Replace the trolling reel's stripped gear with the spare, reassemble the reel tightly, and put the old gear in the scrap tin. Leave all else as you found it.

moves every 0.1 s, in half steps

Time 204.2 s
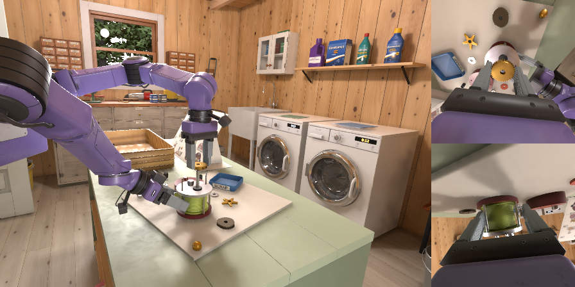C513 R475588419571556543448500586080e427503332 L488560417500600499423500436048e429491475

L499530498
L500522500
hold
hold
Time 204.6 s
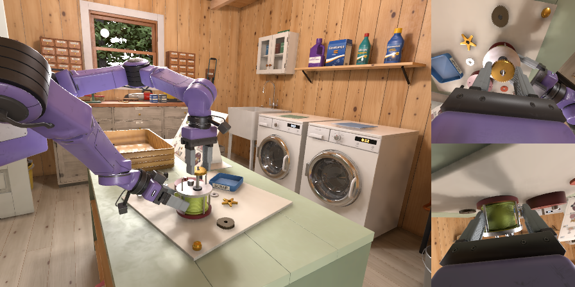C513 R475588419571556543448500586080e427503332 L488564417500600499423500436048e429493475

hold
hold
L500518500
L500536500
L500552500
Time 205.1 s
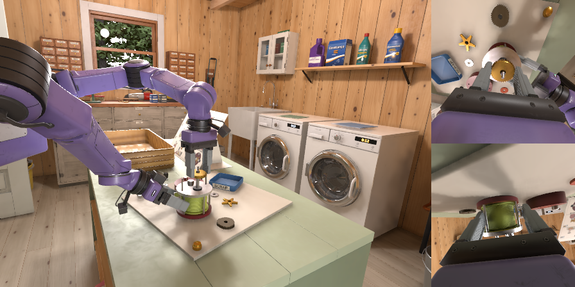C513 R475588419571556543448500586080e427503332 L488567417500600499423500436048e430494475

L500556500
L500550500
L500538500
L500522500
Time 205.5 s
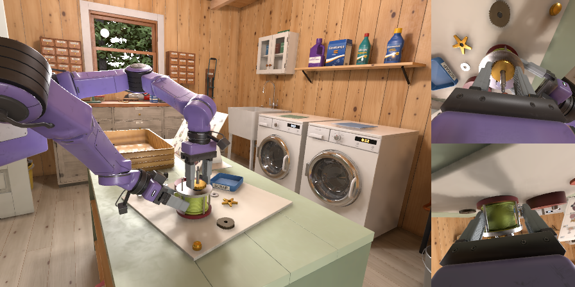C513 R475588419571556543448500586080e427503332 L488575417500600499423500436048e431498475

L500510500
hold
hold
L500502500503500501510
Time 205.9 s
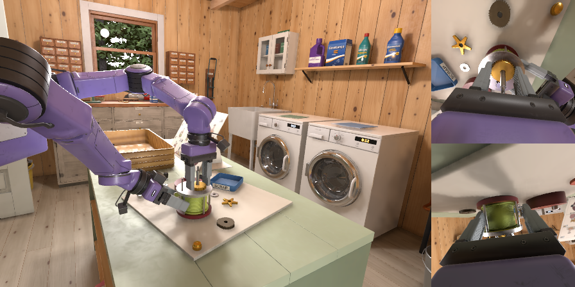C513 R475588419571556543448500586080e427503332 L488575417500600499423500436048e431498475

L500502500503500501509
hold
L499500498500500500500
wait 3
L500474500
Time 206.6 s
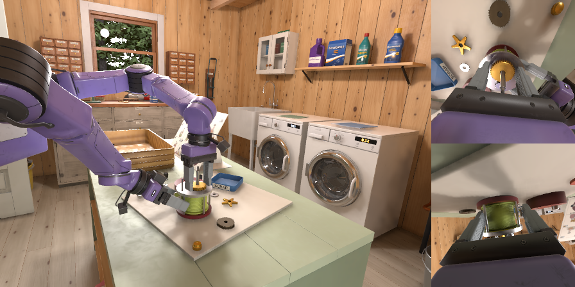C513 R475588419571556543448500586080e427503332 L488576417500600500423500436057e431498474

L497448503
L482416514500494500500
L463406529500488500500
L436434552500478500500
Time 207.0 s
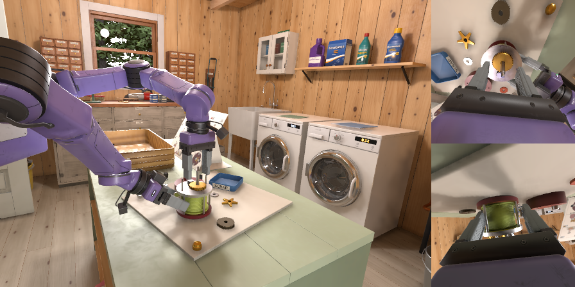C513 R475588419571556543448500586080e427503332 L486565419500600500424500435057e428493477

L411476572500470500492
L396518583501464502500
L390542588501462502500
L389554586501462502500
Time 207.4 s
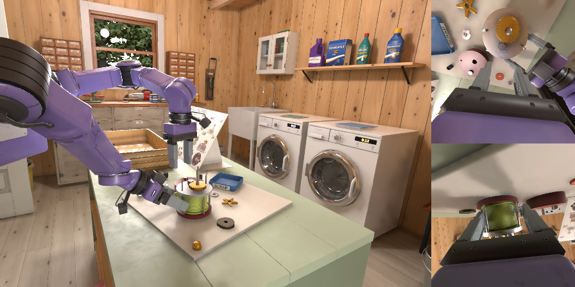C513 R475588419571556543448500586080e427503332 L471564431501600500437500422049e416494492

L390564583501464502500
L402580576501468502500
L416596563501474502500
L441606544501480502500
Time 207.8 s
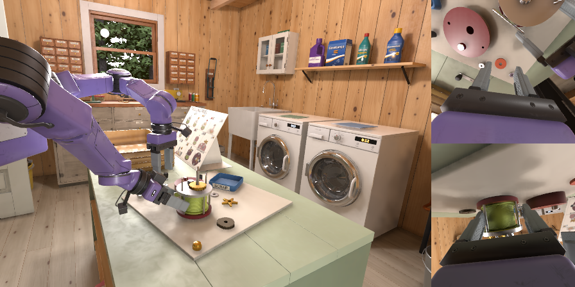C513 R475588419571556543448500586080e427503332 L455576443501600500452500412049e400502504

L463600525
L481570513
L492538506
hold
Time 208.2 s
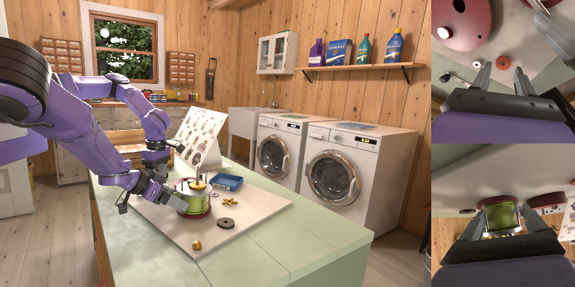C513 R475588419571556543448500586080e427503332 L451589446500600500457500410049e398506505

hold
hold
hold
L500518500
L500536500
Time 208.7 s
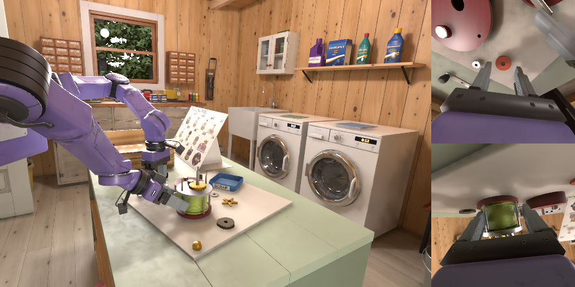C513 R475588419571556543448500586080e427503332 L451589447500600500457500410049e398506505

L500546500
L499542498
L499528498
hold
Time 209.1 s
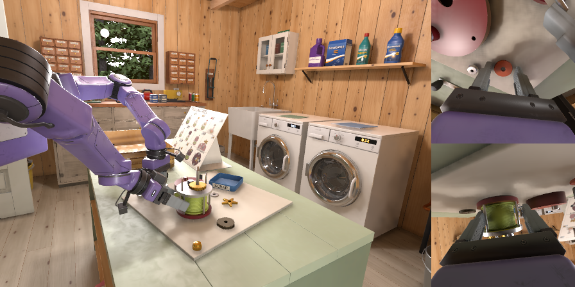C513 R475588419571556543448500586080e427503332 L451596446500600500457500410049e400507504

hold
hold
hold
L500500500498500501460
L500500500498500501460
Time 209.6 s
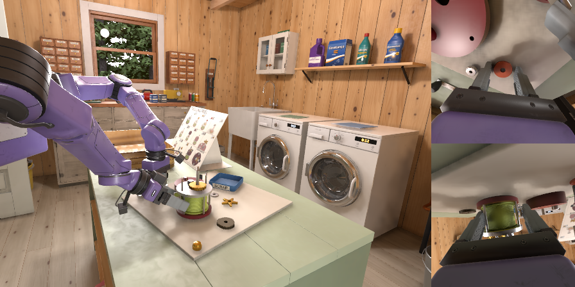C513 R475588419571556543448500586080e427503332 L451597446500600500457500410038e401507504

L500500500500500500462
hold
hold
hold
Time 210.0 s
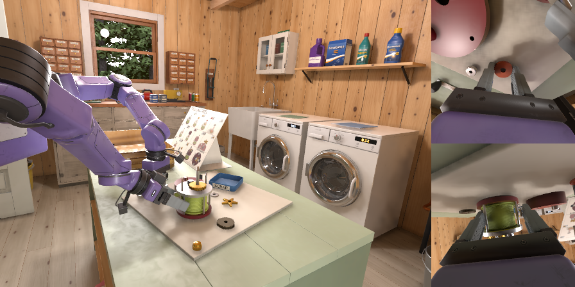C513 R475588419571556543448500586080e427503332 L451597446500600500457500410038e401507504

L504472498
L508442494
L521408484
L534392472e514476492
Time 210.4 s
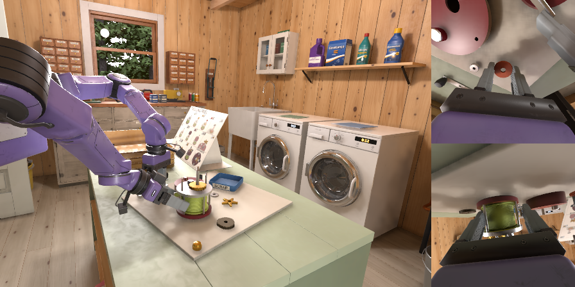C513 R475588419571556543448500586080e427503332 L452590446500600500457500410038e399506505

L555392456
L572400444
L582410433
L589418428
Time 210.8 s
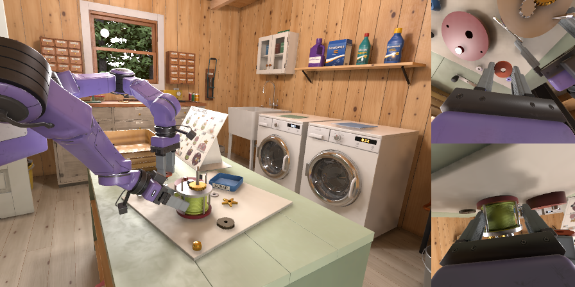C513 R475588419571556543448500586080e427503332 L462573438500600500457500410038e408499499

L592422425
L593424424
L592424425
L589430428
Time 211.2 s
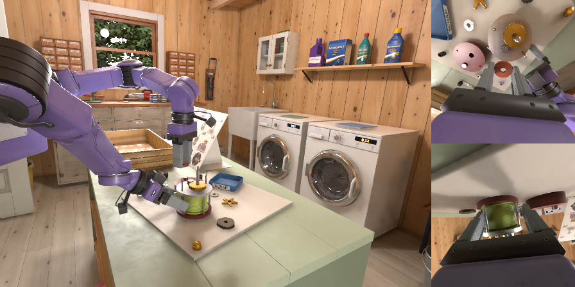C513 R475588419571556543448500586080e427503332 L477561426499600501457500410038e421492487

L573458442
L555490456
L533508475
hold
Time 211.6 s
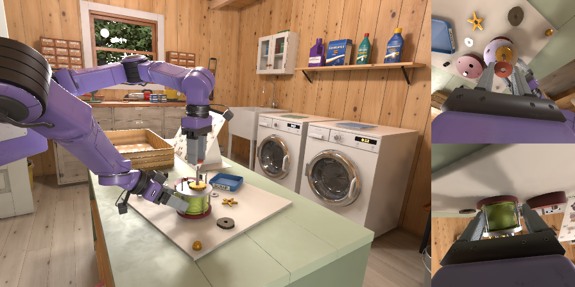C513 R475588419571556543448500586080e427503332 L487556418499600500457500410038e428490476

L505504496
hold
hold
L500506500
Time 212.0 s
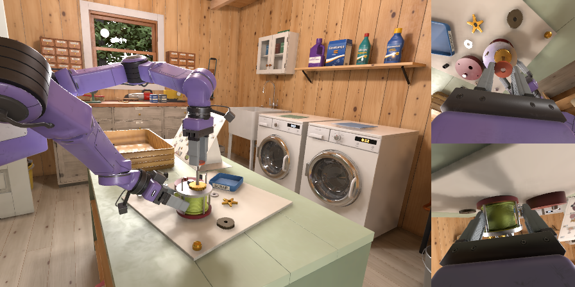C513 R475588419571556543448500586080e427503332 L488557418500600500457500410038e428490476

L500512500
L500522500
L500528500
L500532500
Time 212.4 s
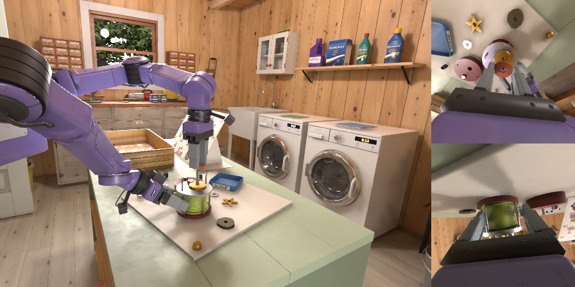C513 R475588419571556543448500586080e427503332 L488560418500600500457500410038e429491476

L500532500
L500524500
hold
L500510500
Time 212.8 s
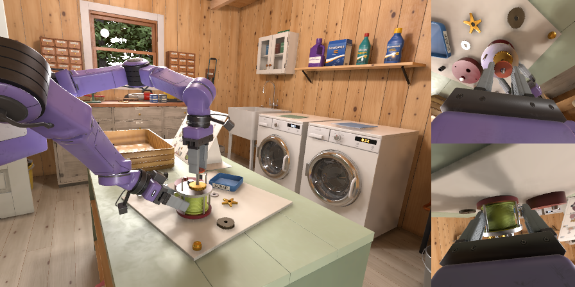C513 R475588419571556543448500586080e427503332 L487563418500600500457500410038e429493476

hold
hold
hold
L500514500
